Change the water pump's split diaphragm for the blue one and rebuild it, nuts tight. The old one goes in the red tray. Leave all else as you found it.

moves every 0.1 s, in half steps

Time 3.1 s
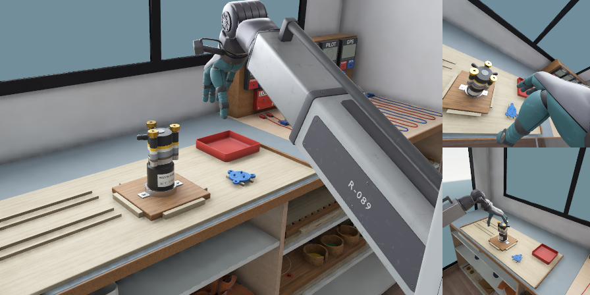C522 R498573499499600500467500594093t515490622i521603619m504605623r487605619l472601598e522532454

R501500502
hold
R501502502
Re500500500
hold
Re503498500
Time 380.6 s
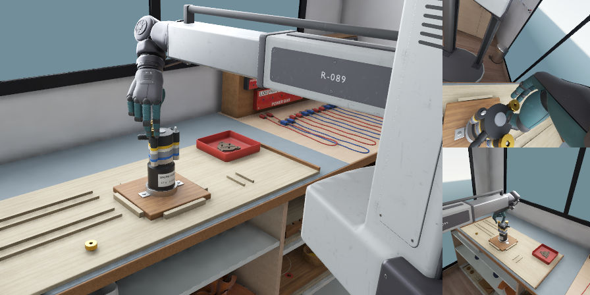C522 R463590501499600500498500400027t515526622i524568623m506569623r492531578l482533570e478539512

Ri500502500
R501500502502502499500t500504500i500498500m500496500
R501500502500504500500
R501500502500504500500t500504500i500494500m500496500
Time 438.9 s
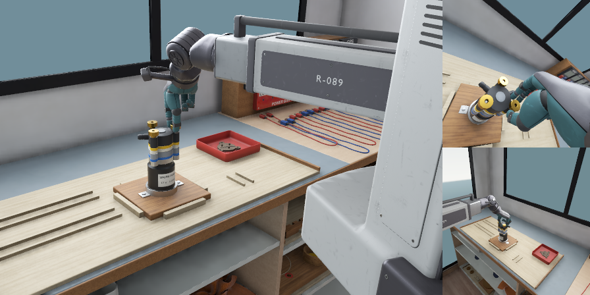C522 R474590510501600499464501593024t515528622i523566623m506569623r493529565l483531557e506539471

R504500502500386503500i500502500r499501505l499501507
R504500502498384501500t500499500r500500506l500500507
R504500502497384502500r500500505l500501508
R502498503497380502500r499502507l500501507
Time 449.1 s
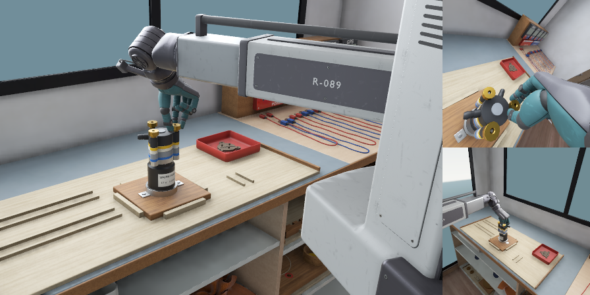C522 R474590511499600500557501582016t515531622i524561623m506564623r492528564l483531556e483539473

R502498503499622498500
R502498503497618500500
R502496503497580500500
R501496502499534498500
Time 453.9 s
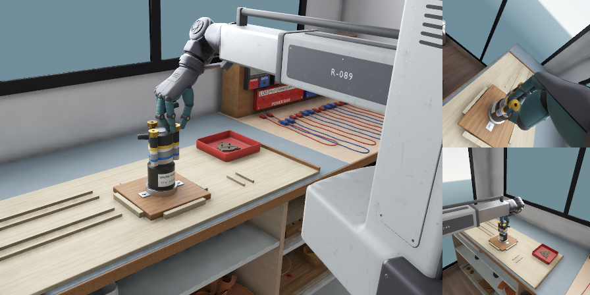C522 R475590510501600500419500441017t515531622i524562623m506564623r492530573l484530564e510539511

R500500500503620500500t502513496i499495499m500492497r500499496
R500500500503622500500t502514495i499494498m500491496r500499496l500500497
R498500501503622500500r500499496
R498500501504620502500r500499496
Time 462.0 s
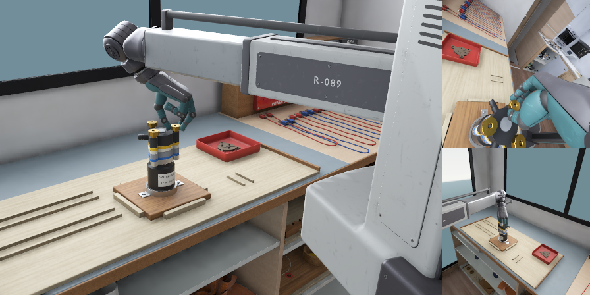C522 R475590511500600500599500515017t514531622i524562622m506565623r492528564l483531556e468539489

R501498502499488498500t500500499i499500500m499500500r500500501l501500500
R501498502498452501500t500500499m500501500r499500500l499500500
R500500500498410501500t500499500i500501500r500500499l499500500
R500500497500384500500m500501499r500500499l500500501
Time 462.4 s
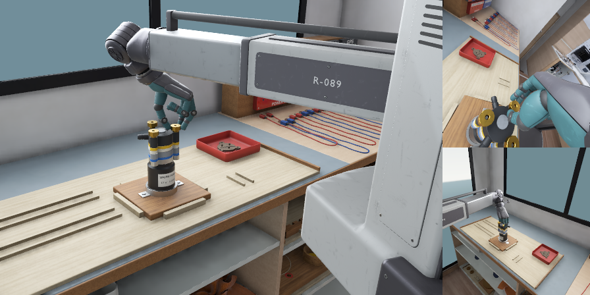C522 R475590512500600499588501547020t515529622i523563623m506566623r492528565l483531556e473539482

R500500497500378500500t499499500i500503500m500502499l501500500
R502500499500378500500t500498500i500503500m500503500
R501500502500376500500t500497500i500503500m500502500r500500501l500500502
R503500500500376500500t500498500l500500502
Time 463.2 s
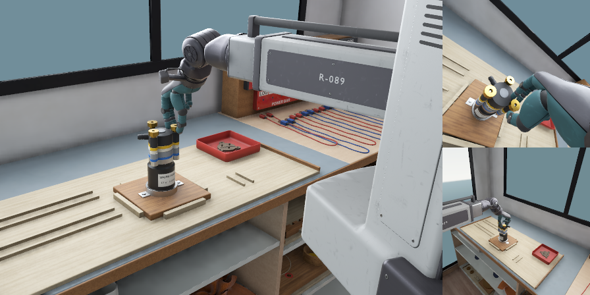C522 R475590510502600500437501578027t515526622i523568623m506569622r492529570l482531563e512539474

R504500502498384504500r500501505l500501507
R504500502497382502500r500501503l500501506
R501498502497378502500r500501503l500501502
R501498504497376502500i501502500r500501502l500501502
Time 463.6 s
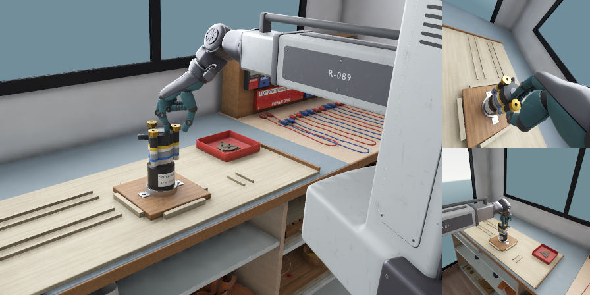C522 R475590510501600501400501504027t515526622i523568623m506569622r492530576l482532568e518539493

R504498505497378502500l500501502
R504498505497378500500r500501501
R504498505497376500500
R502498506496376498500l500500501
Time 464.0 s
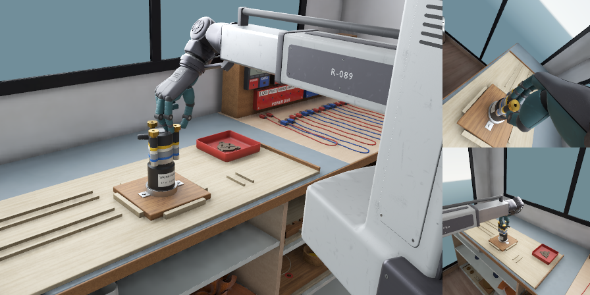C522 R475590510499600502434501424027t515526622i524569623m506569622r492531578l482532570e506539514

R502500506496378498500l500500501
R501500504498406497500
R501498502498452497500
hold
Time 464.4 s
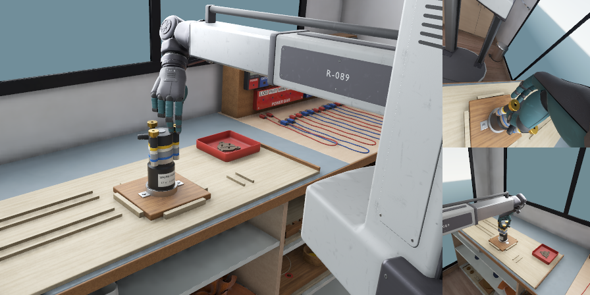C522 R475590511499600500494500400027t515526622i524569623m506569622r492532578l482532570e490539520

hold
hold
Rt500503500m500498500
R501500502500502500500t500505500i500496500m500496500
Ri500493500
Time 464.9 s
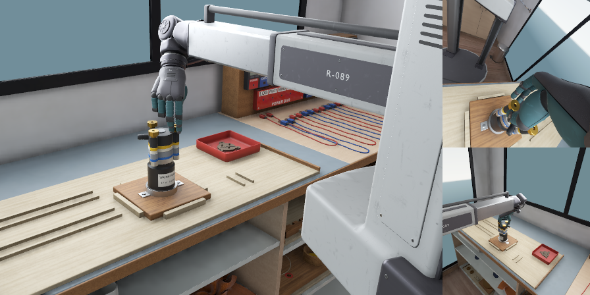C522 R475590511500600500494500400022t515530622i524567623m506566623r492532578l482532570e490539520

R501500502500504500500t500504500i500494500m500496500
R501500502500506500500t500499500i500497500m500501500
R501500502500508500500t500501500i500501501m500499500
R501500502500510500500t501509497i499498499m500496498r500499498l501500499
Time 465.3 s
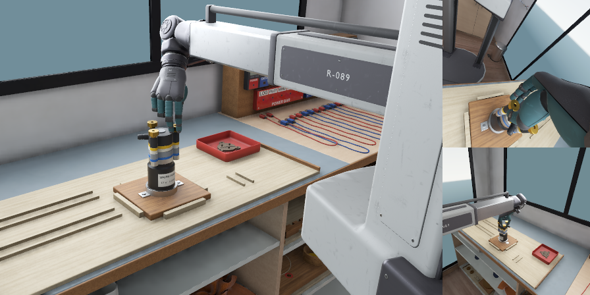C522 R475590511500600500489500401020t515530622i524564623m506566623r492532578l482532570e490539520

R503500500500522500500t502516494i499494498m500491497r500499496l501499496
R503500500500558500500t502518494i499492498m500491497l502499496
R502500499501596502500t502517494m500491497r500499496l502499496
R502500499501614502500t502518493i498492498m499490496r500499496l502500496
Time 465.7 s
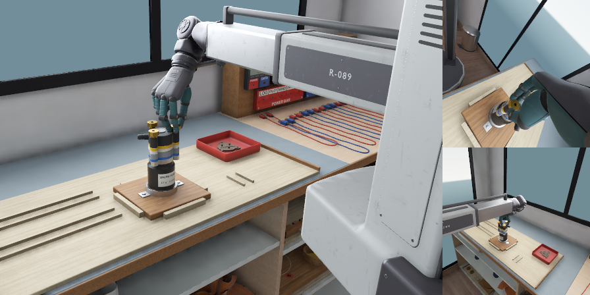C522 R475590511501600500443501418016t515533621i524562622m507565623r492530574l483531565e500539518

R502500499501620502500t503519493m499490496r500499496l501499496
R499500498501620502500r500499496l501499496
R499500498501620502500i499492498r500499496l500499496
R498500501503620500500r500499496
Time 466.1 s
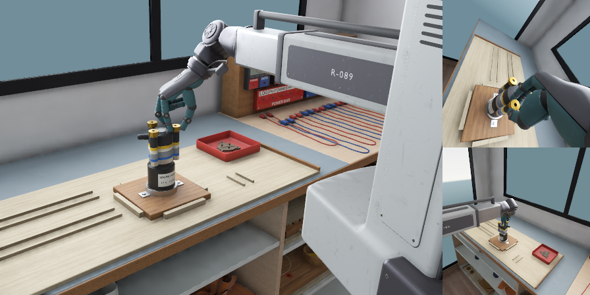C522 R475590510501600499400501491016t515533621i524562622m506564622r492529569l484530560e516539501

R498500501503620500500r500499496l500500498
R498500501504618502500r500499496l500501498
R498500501504618502500
R498498504504614502500
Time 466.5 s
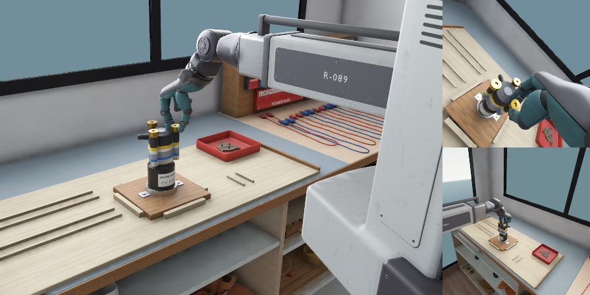C522 R475590510500600498427501569015t512533621i524562622m506565622r492528566l483531557e516539479

R498498504504614499500r500501497
R499498506504618499500
R500498507504620499500t508519492l501500500
R500496507503622500500
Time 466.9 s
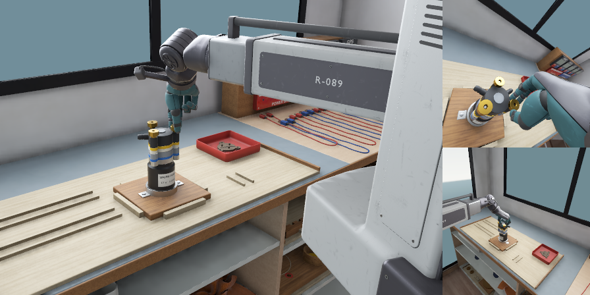C522 R475590510499600499503501600015t511533621i524562622m506564622r493529564l483531557e501539469

R497496507502622499500t512520493
R500496507502622499500
R502496506500618497500
R504496505500584497500
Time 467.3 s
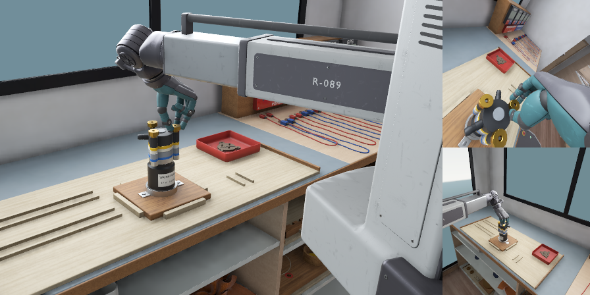C522 R474590511499600500576501565015t511533621i524561622m506565622r493529564l483531557e479539475

hold
R504496502500510497500t511520492m500490496
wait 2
Rt511517493m500491497
R502496503500500500500t505507498i499497499m500496499
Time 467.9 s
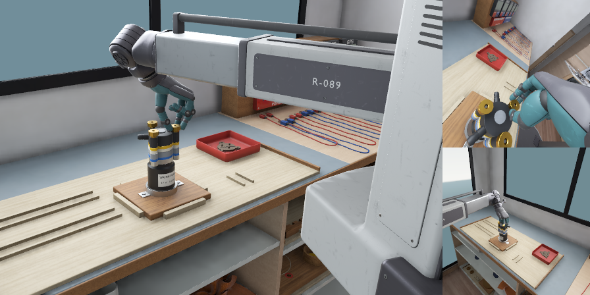C522 R474590511500600500581500559015t511533621i525561622m506565623r493529564l483531557e475539478

Rt500499500i500501500m500501500r500500501
Rr500500499
R502498503i500501500m500501500r500500499
Rt501500500i500501500m500501500r500500499
R501496502t501499500i500502500m500503500
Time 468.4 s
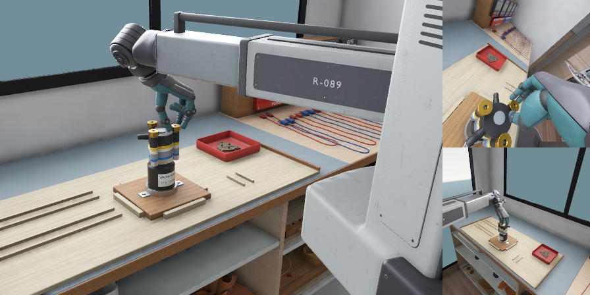C522 R475590511500600501581500559020t510530622i525563622m506566623r493529564l483531557e475539478

R501488502t502494499i500506500m500506500r500500503l500500502
R501478502t504489499i500511500m500509500r499499505l499500505
R502468503497496500500t503488500i499513501m500511500r499502509l499501510
R502460503497480500500t502489500i499514500m500512500r499502507l499501507
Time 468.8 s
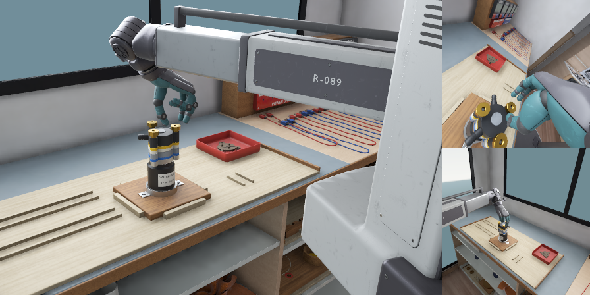C522 R475586511500600500580500559039t513520621i525573623m506575623r492528570l482531562e475536478

R504454505500466500500t501490500i499513500m500512500r499501505l500500503
R505456504500456500500t501493500i500508500m500508500r499501503l500501502
R505458506500452500500i500503500m500503500r500501504l500501505
R506462508500452500500m500499500
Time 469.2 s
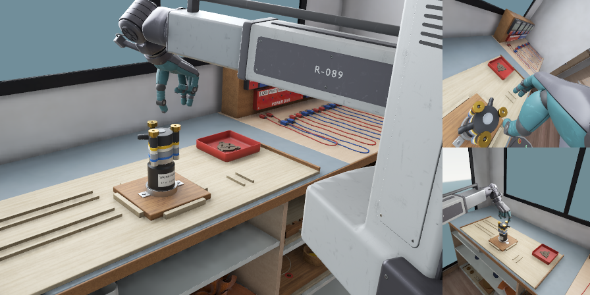C522 R475576512500600500559500580060t515511621i524585623m506586623r491530576l482532567e482528474

R507462510500452500500r500501502l500501502
R507462510500452500500m500499500l500500502
R505462511501454502500
R507464513501460502500
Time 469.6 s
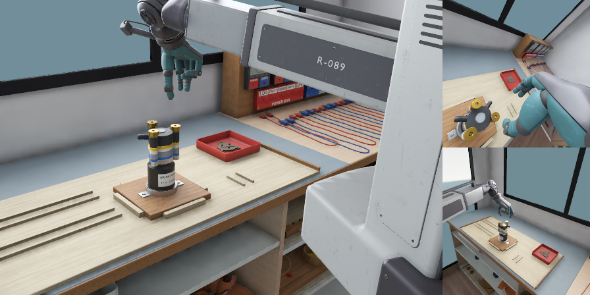C522 R476568513500600500528500596059t515511622i524585623m506585623r491531578l482532570e492521472

R508470511500468500500
R506478508500480500500
R503484508500490500500
hold
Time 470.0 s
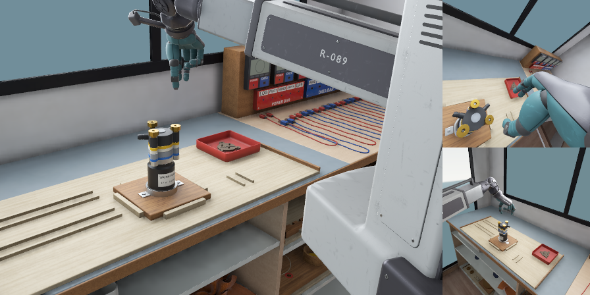C522 R477563515500600500512500599059t515511622i524585623m506585623r491532578l482532570e497517472

R502498503498498501500
hold
hold
hold
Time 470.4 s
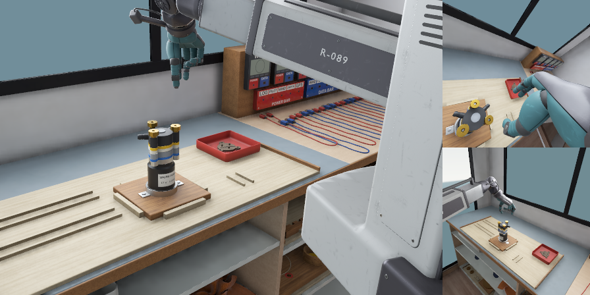C522 R477563515500600500511500599059t515511622i524585623m506585623r491532578l482532570e497517473

hold
hold
hold
hold
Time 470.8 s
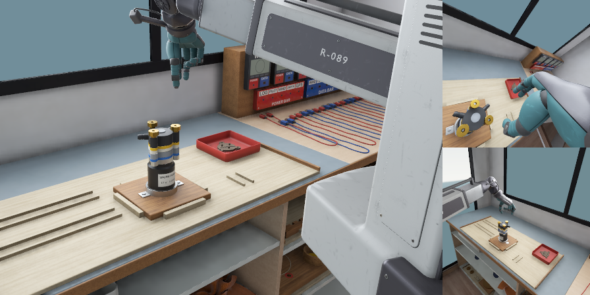C522 R477563515500600500511500599059t515511622i524585623m506585623r491532578l482532570e497517473

hold
hold
hold
hold
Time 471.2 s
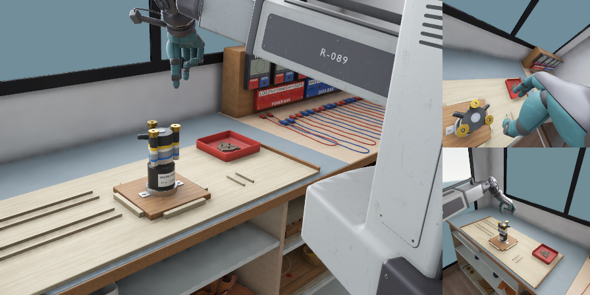C522 R477563515500600500511500599059t515511622i524585623m506585623r491532578l482532570e497517473

done
